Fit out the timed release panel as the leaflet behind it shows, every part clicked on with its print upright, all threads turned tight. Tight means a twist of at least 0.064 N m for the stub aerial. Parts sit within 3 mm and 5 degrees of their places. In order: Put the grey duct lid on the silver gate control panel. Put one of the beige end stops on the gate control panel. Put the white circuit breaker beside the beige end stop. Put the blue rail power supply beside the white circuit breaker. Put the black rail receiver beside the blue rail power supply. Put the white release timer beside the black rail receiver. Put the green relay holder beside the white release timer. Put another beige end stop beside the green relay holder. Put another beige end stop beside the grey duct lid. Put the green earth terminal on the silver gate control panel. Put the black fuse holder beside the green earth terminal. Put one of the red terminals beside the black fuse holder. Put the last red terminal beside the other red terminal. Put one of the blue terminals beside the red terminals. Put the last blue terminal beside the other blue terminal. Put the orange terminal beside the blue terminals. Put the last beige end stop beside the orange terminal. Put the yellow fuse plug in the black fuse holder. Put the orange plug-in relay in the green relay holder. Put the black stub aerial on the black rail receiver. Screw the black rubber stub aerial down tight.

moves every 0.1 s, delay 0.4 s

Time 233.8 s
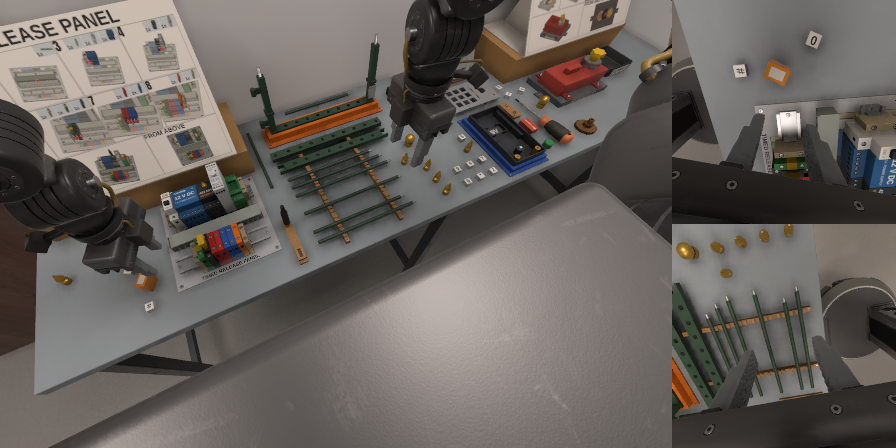C561 R539605350500600499545500411059e597516352 L418630303500600500490500600042e375529273

hold
hold
hold
L501506500
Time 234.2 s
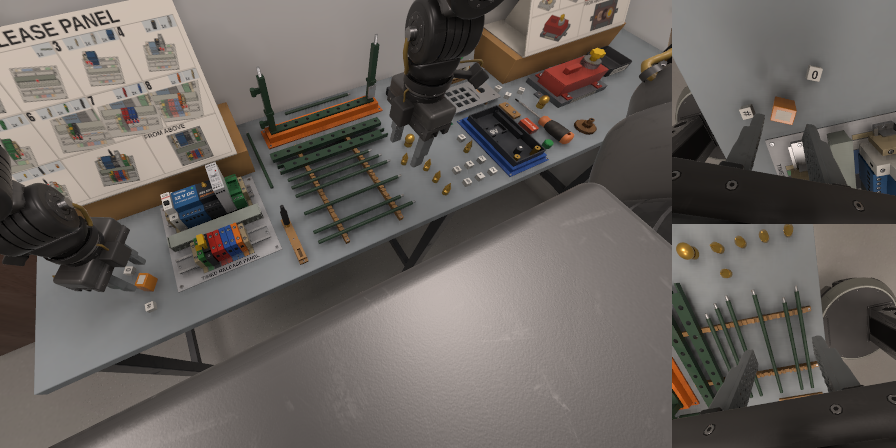C561 R539605351500600499545500411059e597516352 L409634299501600501504499600042e368533266

L501514500499499499500
L501519500
L500518501500500500500
L500514500
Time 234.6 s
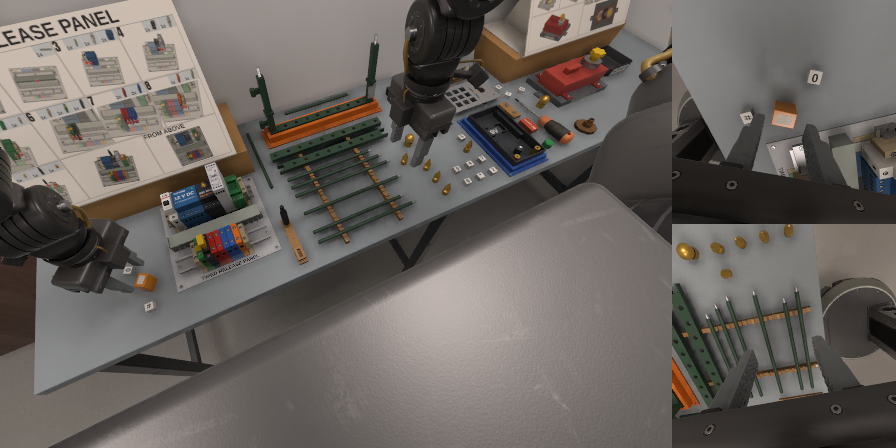C561 R539605350500600499545500411059e597516352 L409634298500600501505499600042e368533266

L500509500
hold
L500501500
hold
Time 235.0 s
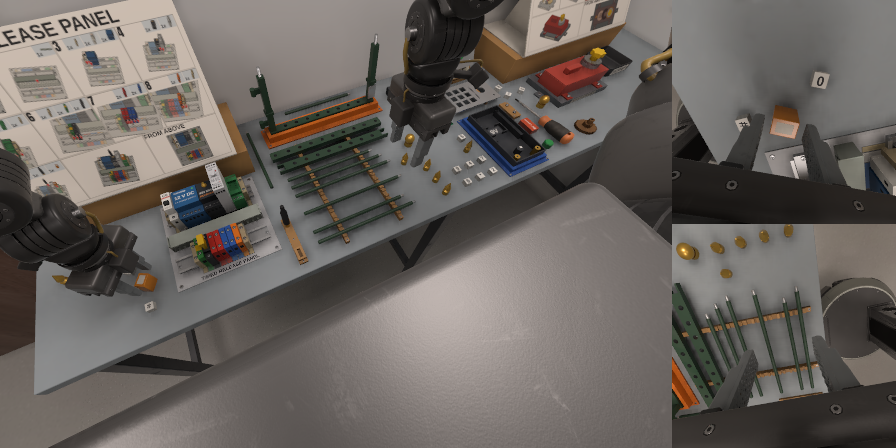C561 R539605350500600499545500411059e597516352 L409641298500600500504500600042e369538267

L500500500500500500472
hold
hold
hold
hold
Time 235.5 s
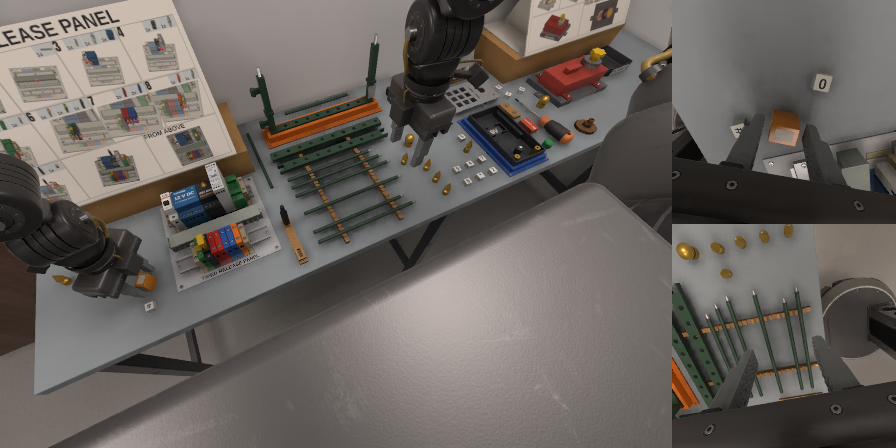C561 R539605351500600499545500411059e597516352 L409643298500600500504500600042e369540268

hold
hold
hold
L500491500
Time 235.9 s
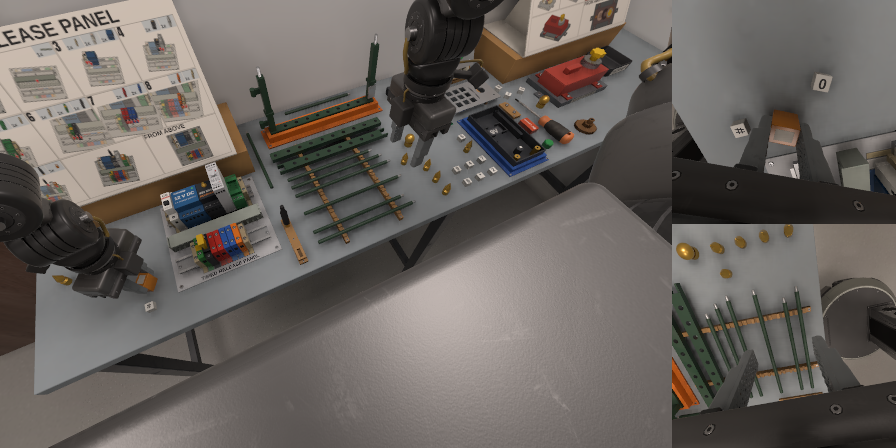C561 R539605351500600499545500411059e597516352 L409643298500600500504500600027e369540268

L501480500e501482498
L503466504500499500500
L508459510500497500500
L517463524500494500500
L525474536499491500500
L529481543499489500500
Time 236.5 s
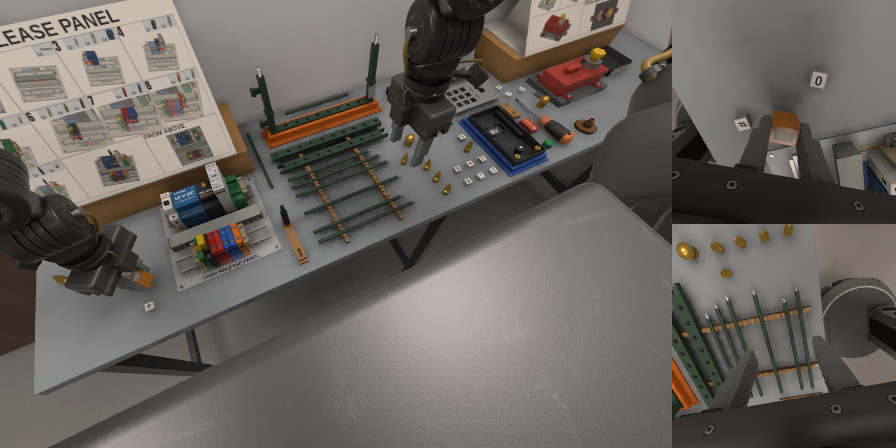C561 R539605350500600499545500411059e597516352 L409638299500600500504500600027e369537267

L530484545500489500500e534489532
L530484544501489500500e537490531
L530484543501489500500
L531484544501488500500
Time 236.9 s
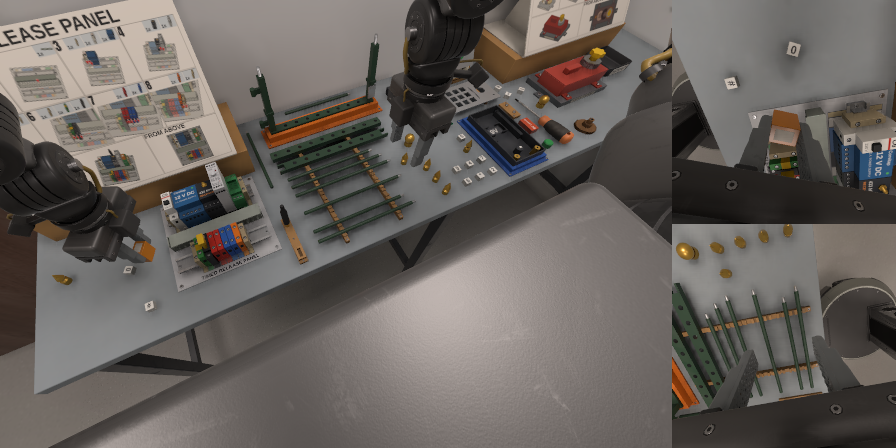C561 R539605351500600500545500411059e597516352 L417624310500600500494500600027e375527273

L530485544500488500500
L531485545500489500500
L530487544501489500500
L527500538501490501500
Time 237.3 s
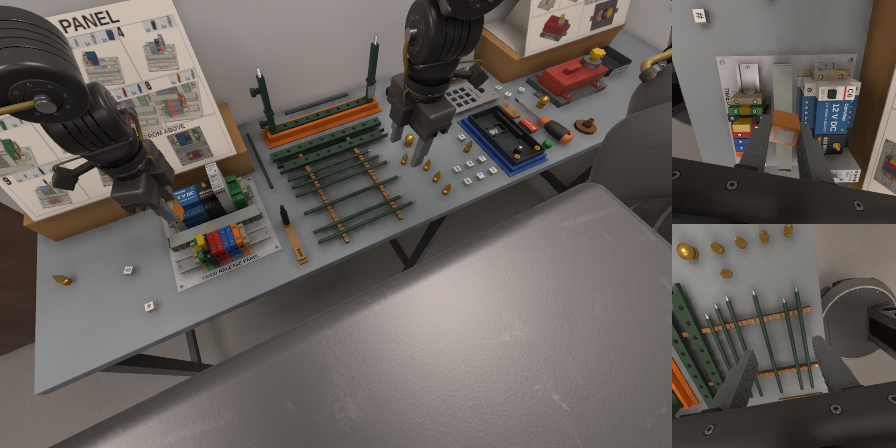C561 R539605351500600500545500411059e597516352 L429618328500600500478500598027e390523285

L522515531501492500500
L513529518500495500500
L503535507e511522508
L499531501
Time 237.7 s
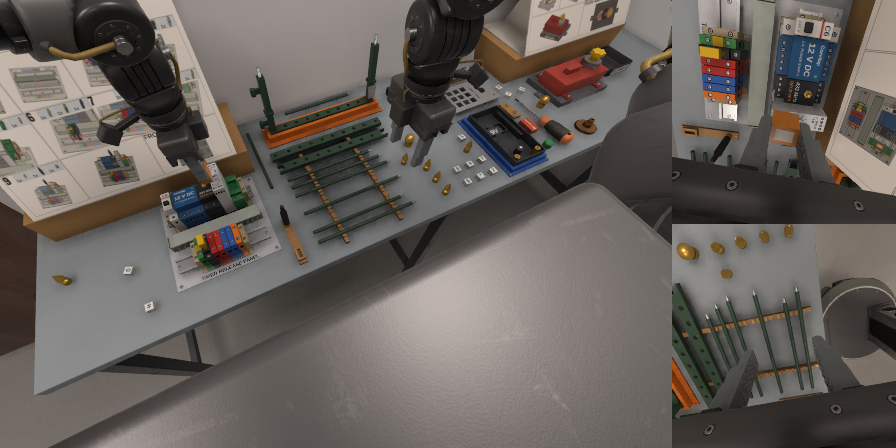C561 R539605350500600499545500411059e597516352 L442612346501600500462500593027e408523296

L499520499
L500510499
hold
hold
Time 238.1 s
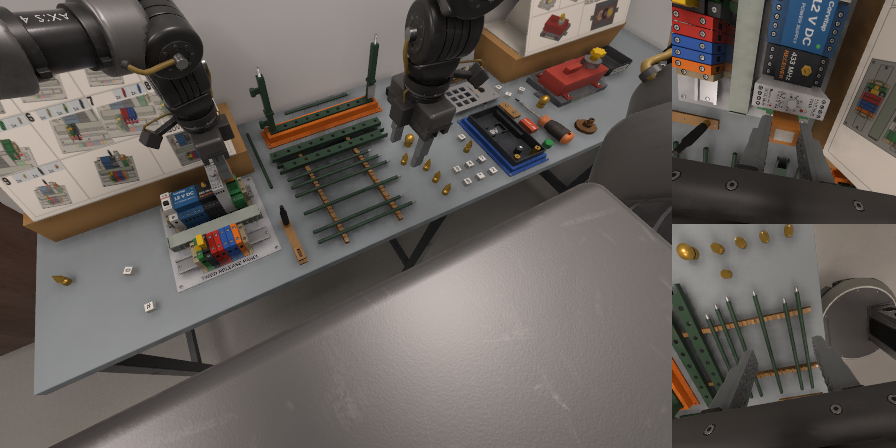C561 R539605350500600499545500411059e597516352 L446624353500600499456501590027e419531302

hold
hold
L499501499501500500500
L498503499
L499505499
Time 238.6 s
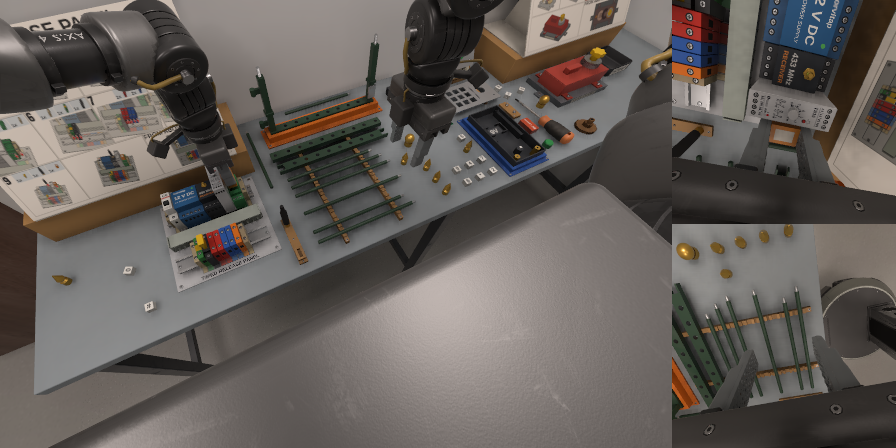C561 R539605350500600499545500411059e597516352 L446628353500600500457500590027e419535303

L499505500
L500505500
L500506500
L500506500
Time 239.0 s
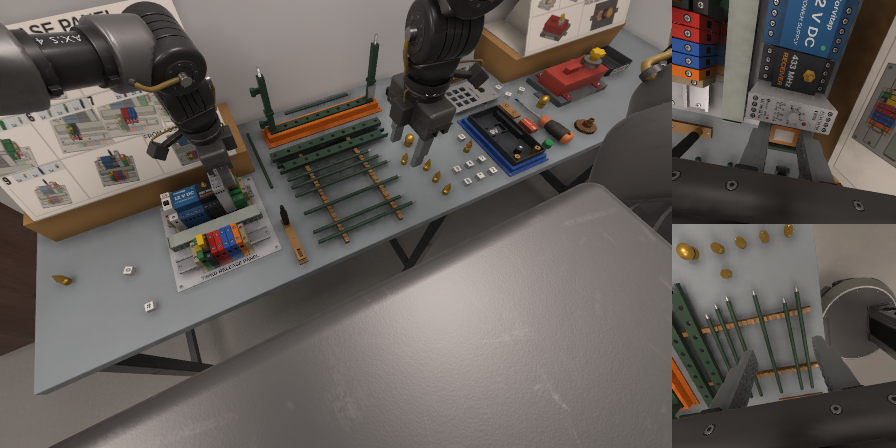C561 R539605351500600499545500411059e597516352 L446629353500600501457500590027e418535303

L499508499
L499509499
L499511499
L499512499
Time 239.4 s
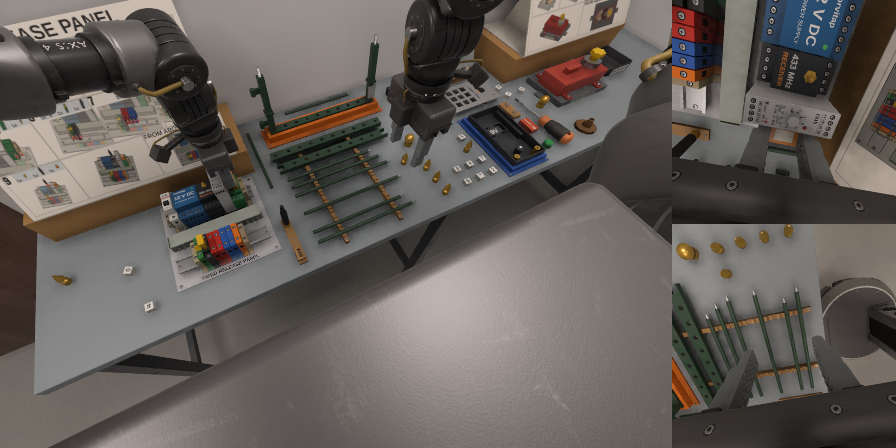C561 R539605351500600499545500411059e597516352 L446630353500600501457500590027e418537303

L499512499
hold
hold
L499505499
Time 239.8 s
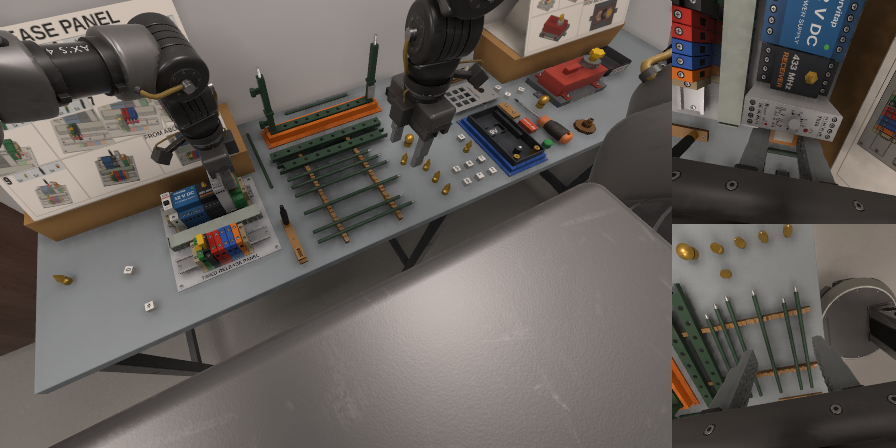C561 R539605351500600500545500411059e597516353 L446631354500600501456499590027e418538303

L499501499
L499499499
L499497499
hold
hold
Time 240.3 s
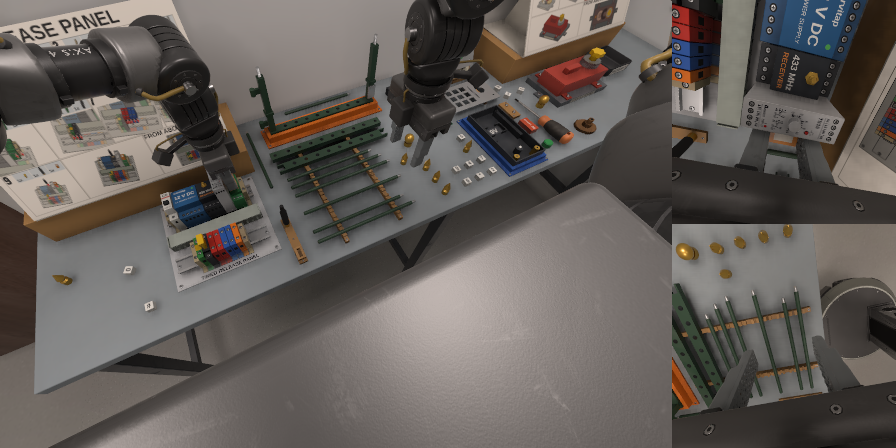C561 R539605351500600499545500411059e597516352 L446632353500600501457499590027e418538303

L500499499500500500500
hold
hold
hold
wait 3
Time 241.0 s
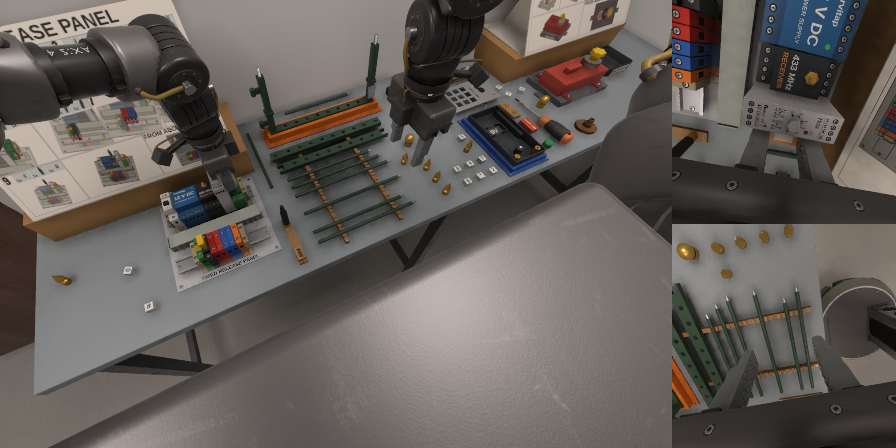C561 R539605350500600499545500411059e597516352 L446632353501600501457500590027e418538303

hold
L500500500500500500510
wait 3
L500498499
L500489499
L501480498
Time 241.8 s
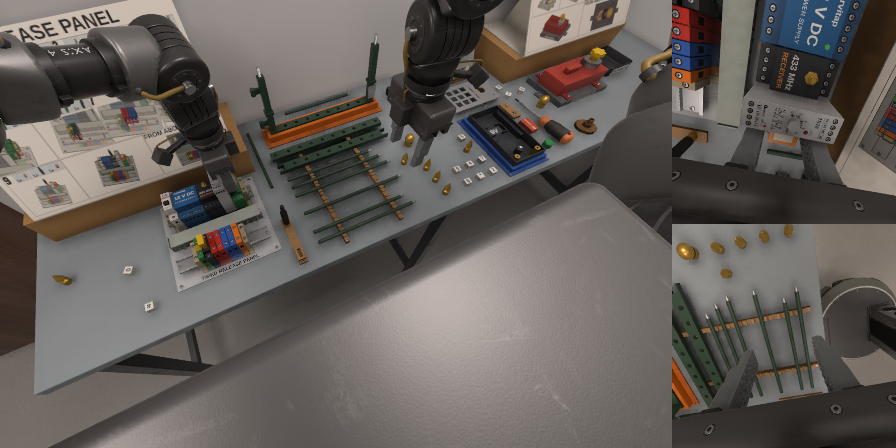C561 R539605351500600499545500411059e597516352 L446632353501600501457500590037e419538303

L509472494
L519473487499500501495
L531482481
L540494475499500500493
L543500473
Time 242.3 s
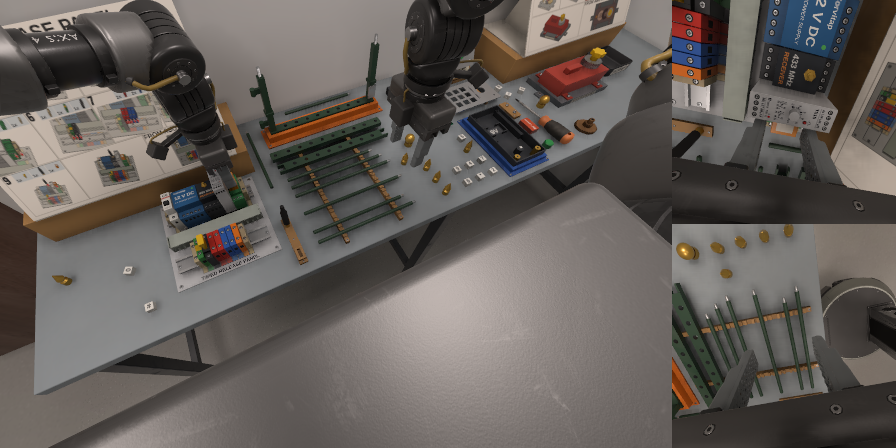C561 R539605350500600499545500411059e597516352 L447626352500600501457499590037e418535302

L541501474e516499504
L535501477
L530501480
L522501486
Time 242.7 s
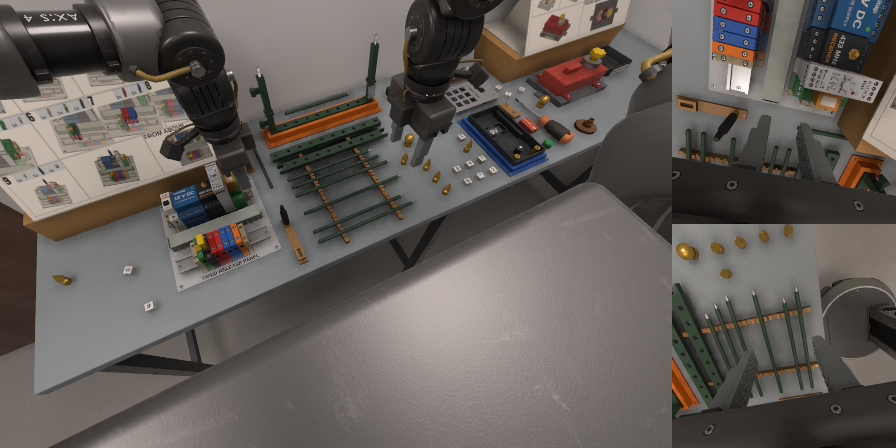C561 R539605351500600499545500411059e597516352 L460620344500600500457500590029e420530302

L514500491
L507500495
hold
hold
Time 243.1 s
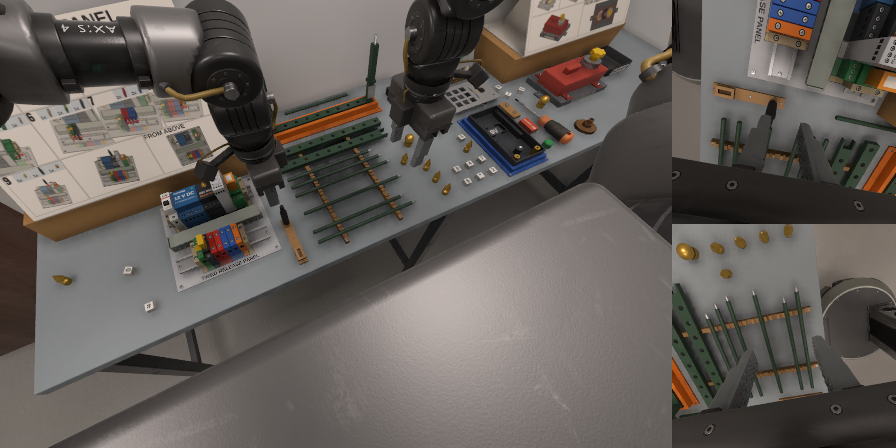C561 R539605351500600499545500411059e597516352 L474621335500600500457500590029e426530304

L500501500
L500508500500501500500
L501515501
L501522501
L500526500
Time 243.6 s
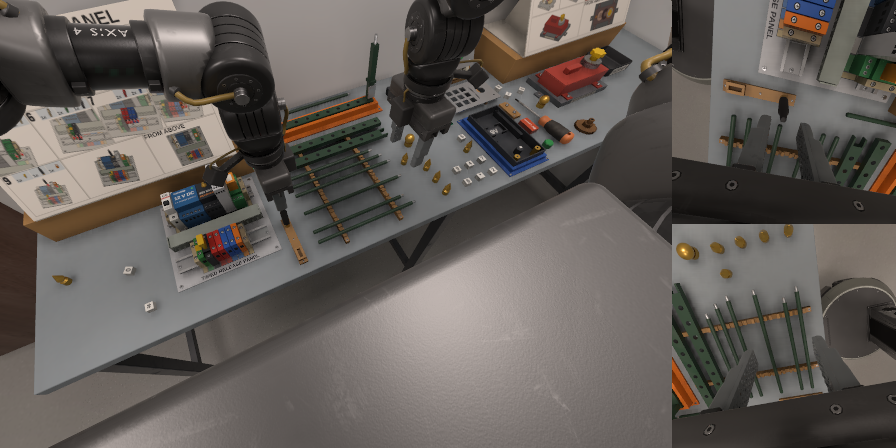C561 R539605351500600499545500411059e597516352 L477621333500600500457500590029e428531304

L500526499
L500523500
L500516500
L500509499
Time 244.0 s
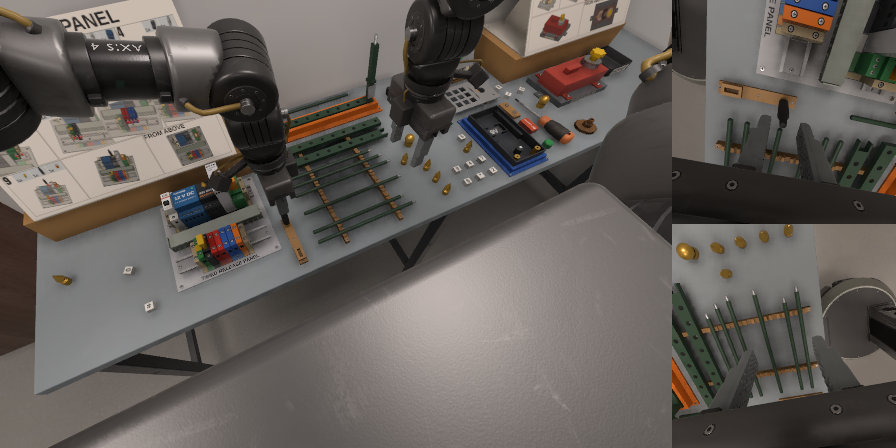C561 R539605351500600499545500411059e597516352 L478627334500600500457500590029e429535305

L500503499
L500501500
L500500500500500500478
L500500500
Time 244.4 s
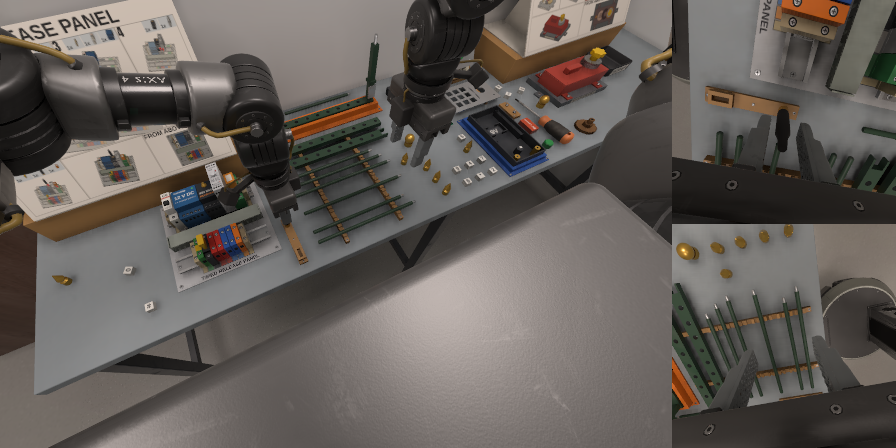C561 R539605350500600499545500411059e597516352 L477636334500600500457500590029e430542306

hold
hold
hold
hold
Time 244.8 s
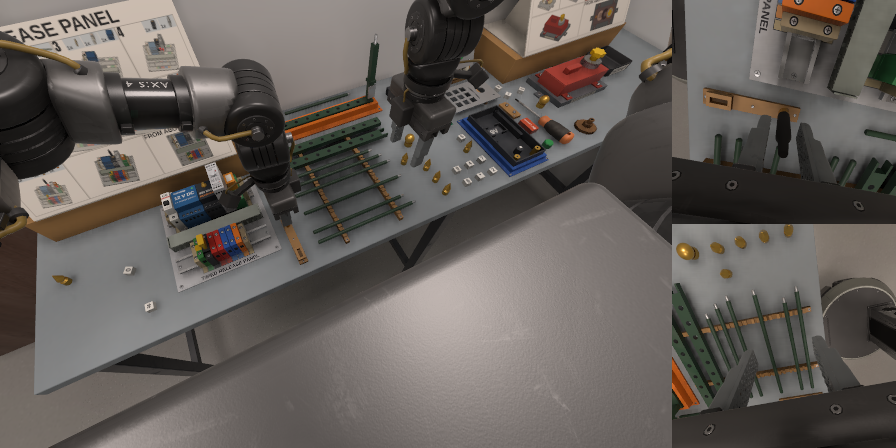C561 R539605351500600499545500411059e597516352 L478637334500600500457500590028e430542306

L499490500
L498480500e498481498
L492468502e493473496
L485460505
L473460509
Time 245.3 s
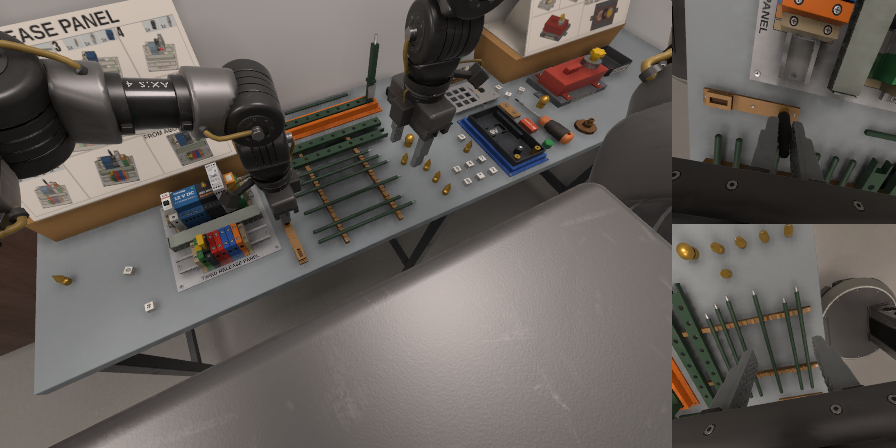C561 R539605351500600499545500411059e597516352 L477637334500600500457500590013e430542306

L464466512e480469489
L457473515e480469487
L454476517
L453478517
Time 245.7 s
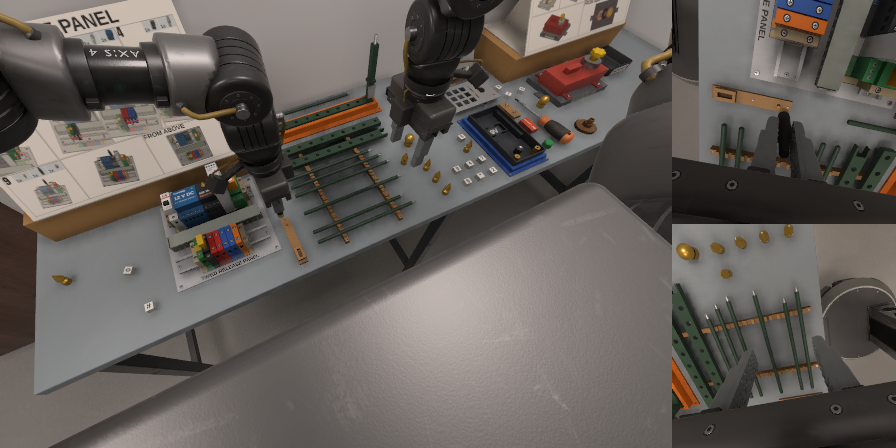C561 R539605351500600499545500411059e597516352 L474625335500600500457500590013e426533304

L453479517
L453485516501500501500
L454492516
L465509512
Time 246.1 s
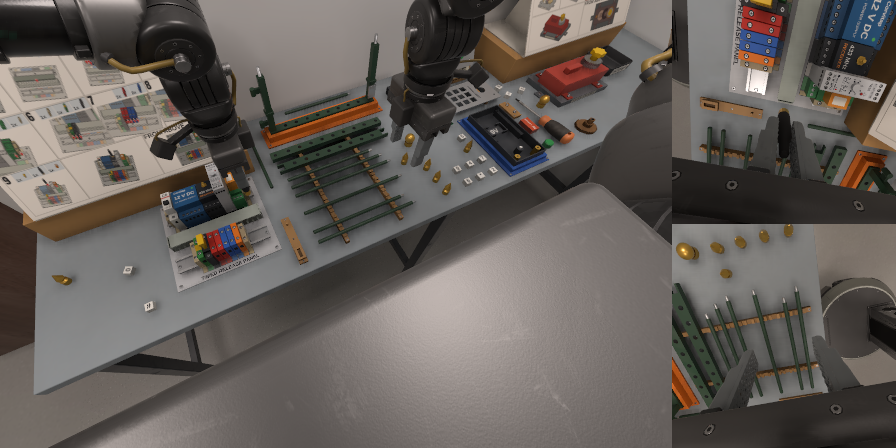C561 R539605351500600499545500411059e597516352 L458612341500600500457500591013e418521299

L478523508
L491526503
L497519502
L500510500
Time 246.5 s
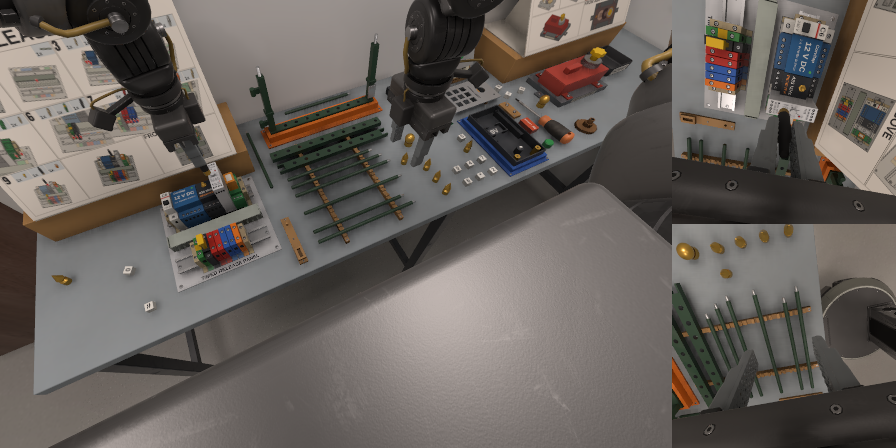C561 R539604351500600499545500411059e597516352 L438606347500600500458500591013e410518295

hold
hold
hold
L500501500499500499500
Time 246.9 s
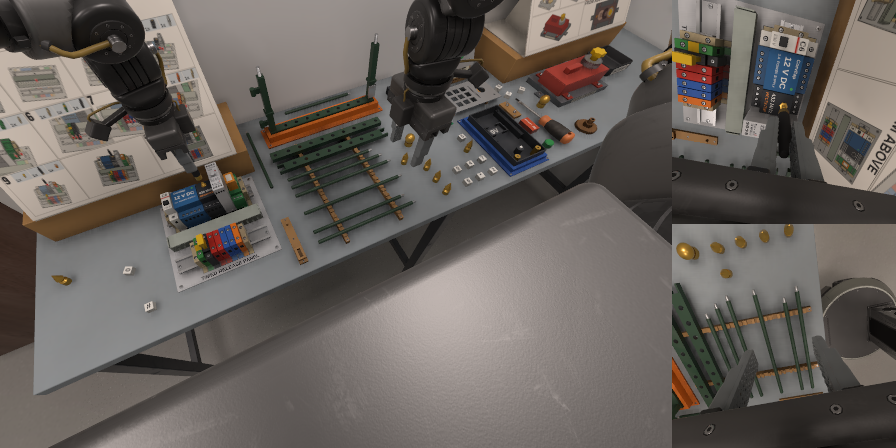C561 R539605350500600499545500411059e597516352 L432615349499600500457500591013e409524296

L500503500
L500505499
L500504499
L500504500
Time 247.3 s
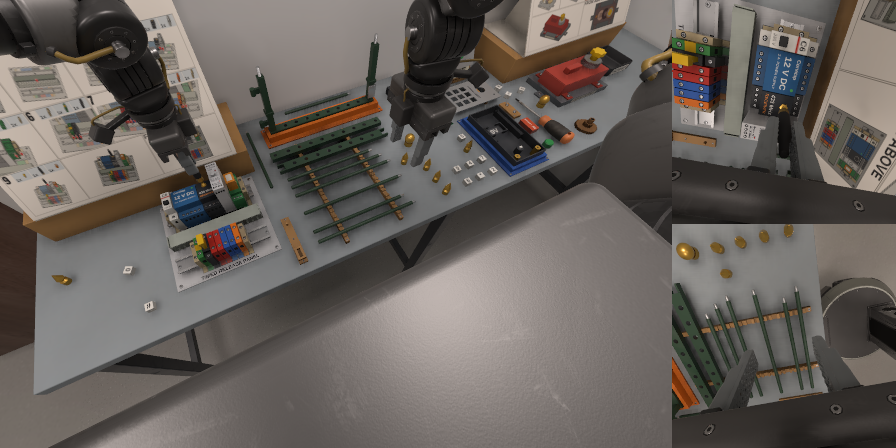C561 R539605351500600499545500411059e597516352 L432616350499600500457499591013e408524297

L500504500
L500504500
L500503500
L500503500
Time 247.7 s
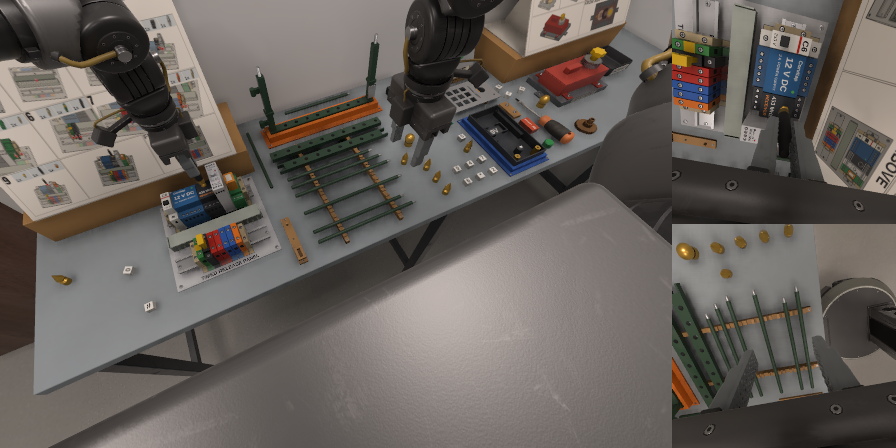C561 R539605350500600499545500411059e597516352 L432617349500600499457501591013e408526297

L500502500
hold
hold
hold
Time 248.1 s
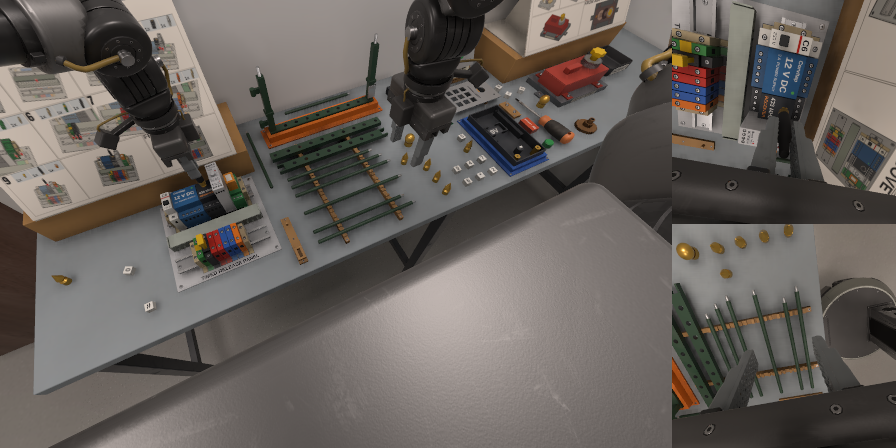C561 R539605351500600499545500411059e597516352 L432619350500600500457500591013e408527297

hold
L500501500500514500500
L500501500499530500500
L500501500499543500500
L500501499500550500500
L500501499499554500500
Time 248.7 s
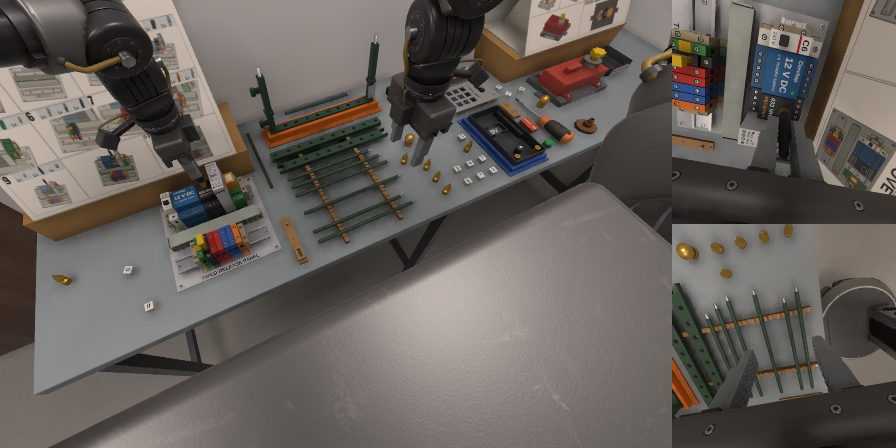C561 R539605351500600499545500411059e597516352 L432619350500600500459500591013e408527297

L500501499499555500500
L500501499499555500500e503496500
L500501499499554500500
L499501499499554500500e500500500
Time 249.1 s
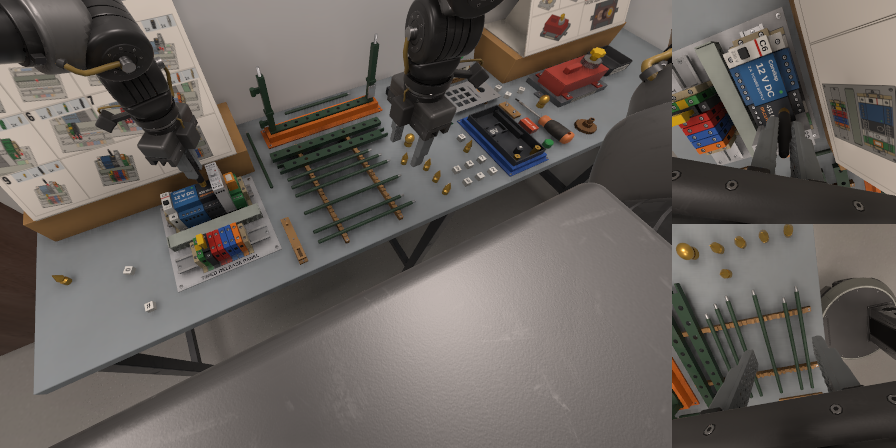C561 R539605351500600499545500411059e597516352 L432619350500600500521500598013e410524297

L499501499499554500500e500501500
L499501499499554500500e500501500
L499501499499555500500e500501500
L499501499499555500500e500500500
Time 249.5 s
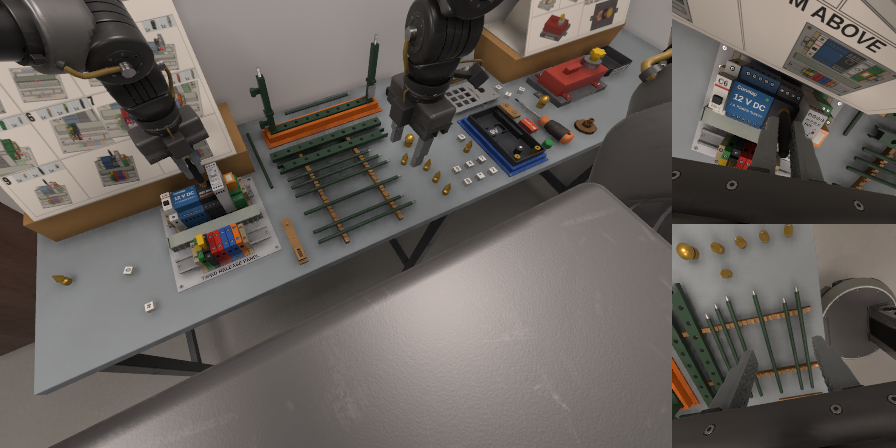C561 R539605351500600499545500411059e597516352 L432619350499600500584500554013e412521297

L499500499499555500500e500500500
L499500499500555500500e498502500
L499500499500554500500
L499500499499554500500e502500501
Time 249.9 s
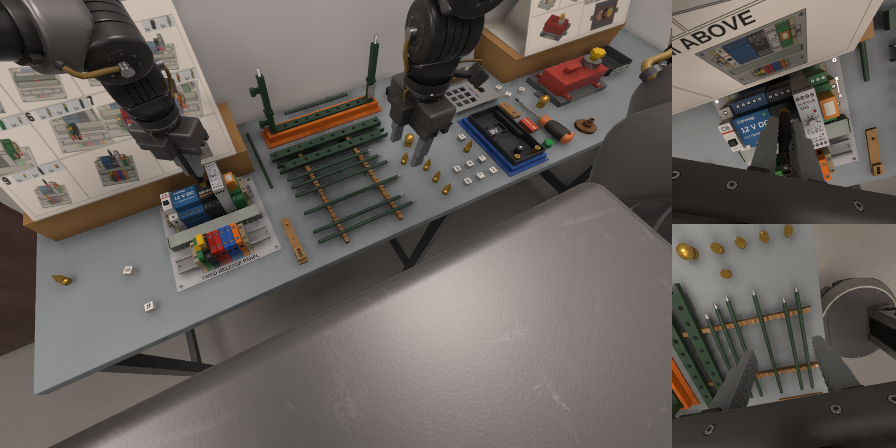C561 R539605351500600499545500411059e597516352 L432619350500600500598500478013e411521297

L499500499499555501500e500503501
L499500499500555500500
L499500500500554500500e501499500
L499500500500547501500
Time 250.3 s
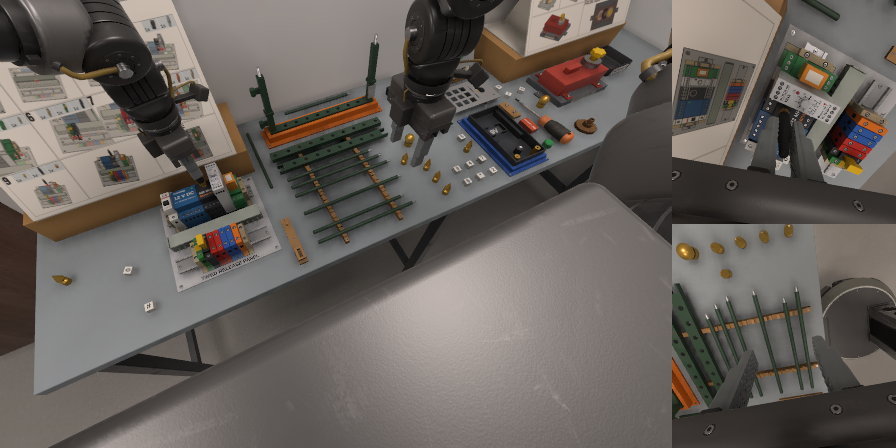C561 R539605350500600499545500411059e597516352 L433619350500600501554501416013e411521297

L499500500500541500500
L499500500500537500500
L499500500500534500500
L499500500500522500500
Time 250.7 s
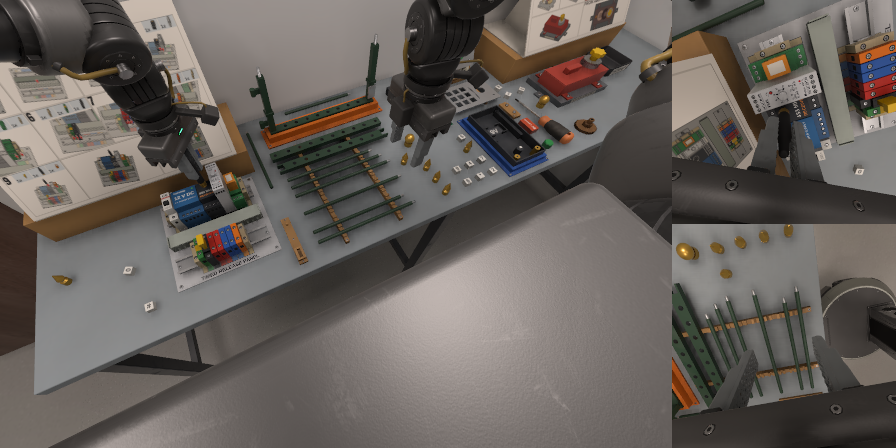C561 R539605351500600499545500411059e597516352 L432619350500600501479501402013e411521297

hold
hold
L499500500500500500500
hold
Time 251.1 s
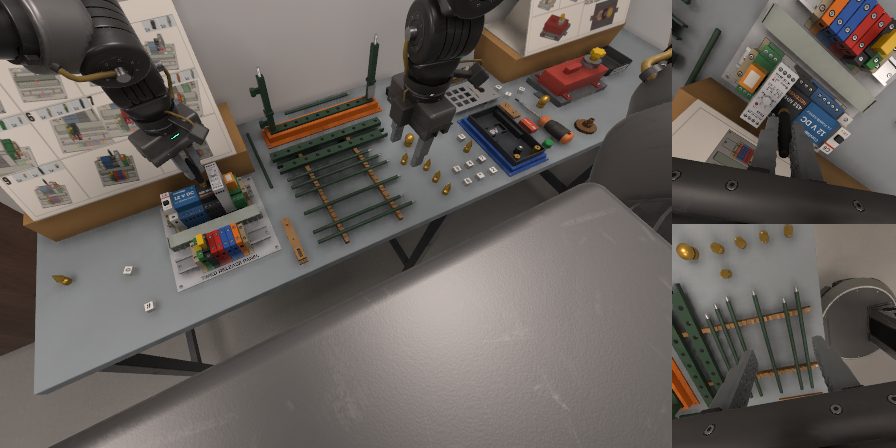C561 R539605351500600499545500411059e597516352 L432619350501600500434501425013e413518297

hold
L499500500500499500510
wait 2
L500500500500500500500
L501500500500492500500
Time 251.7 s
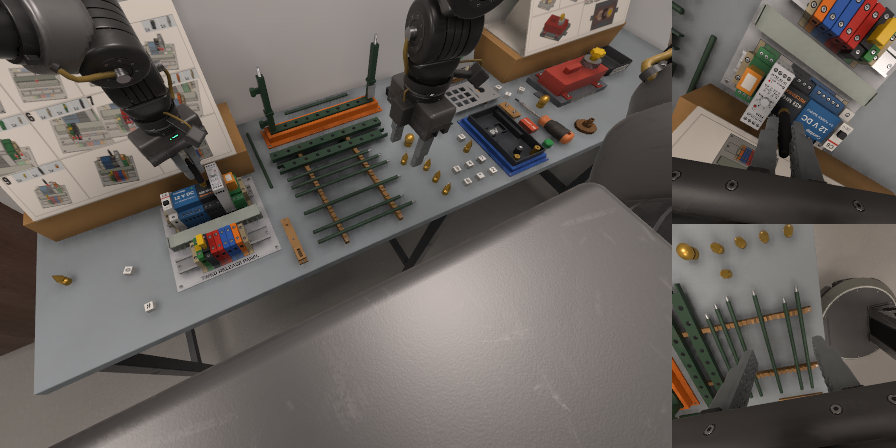C561 R539605351500600499545500411059e597516352 L432619350501600500431501427013e414518297

L501500500500477500500
L500500500500462500500
L500500500500451500500
L500500500499445500500
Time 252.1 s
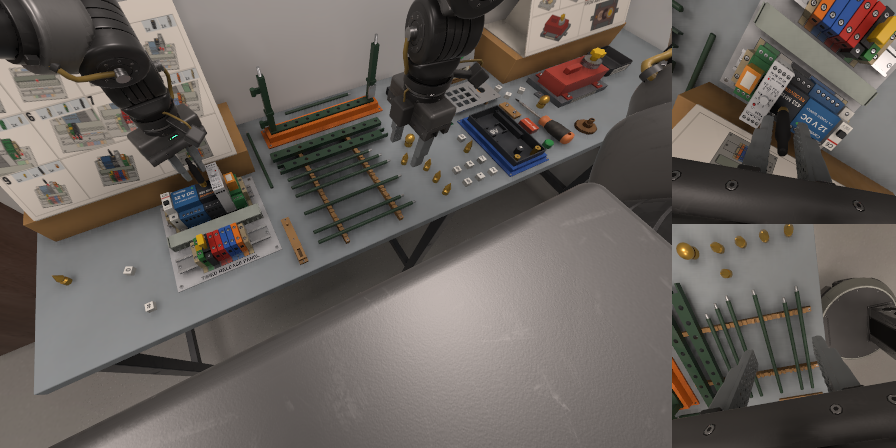C561 R539605351500600499545500411059e597516352 L432620350500600500432500426023e414518297

L500500500499443500500
L500500499500443500500
L500500499500443500500
L500500499499443500500
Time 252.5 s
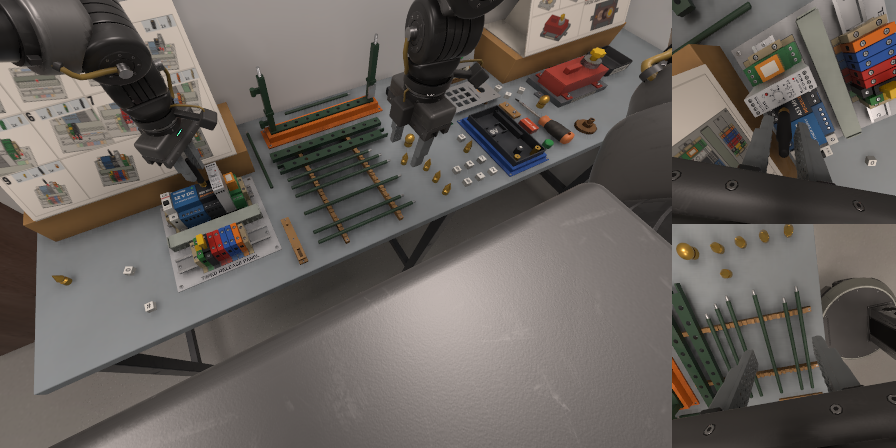C561 R539605351500600499545500411059e597516352 L432620350501600500484500401023e411521297

L500500500499443500500
L500500501500444500500e497509501
L500500500500443500500e498504500
L500500500500443500500e500500500
